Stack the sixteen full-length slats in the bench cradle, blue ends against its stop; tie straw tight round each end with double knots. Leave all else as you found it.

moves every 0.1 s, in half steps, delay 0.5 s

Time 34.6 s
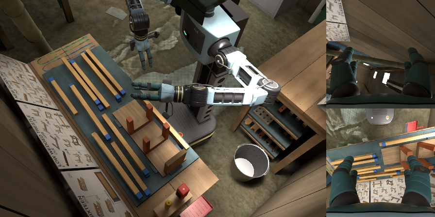C562 R485763462500600500547500412112t519434631i519566631m481566631r481434631e472720536 L485709376400498505500412452112t519566631i519434631m481434631r481566631e612728392

L669698545383590399500e520476520
L700676508393592394500e520476522
L711638480409586393500e518474522
L703596465427574399500e516478520
L675556462445558413500e512482517
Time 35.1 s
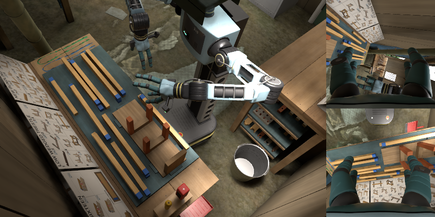C562 R485763462500600500547500412112t519434631i519566631m481566631r481434631e472720536 L495739395417549527455413521112t519566631i519434631m481434631r481566631e615725394

L631528468463540433500e507486511
L583512481479524456500e501488506
L543504492e496494500
hold
hold
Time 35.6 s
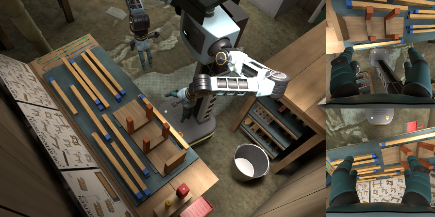C562 R485763462500600500547500412112t519434631i519566631m481566631r481434631e472720536 L531766393475596511449477583112t519566631i519434631m481434631r481566631e620723398

L502498504498500498500
hold
hold
B504505506
B511514515
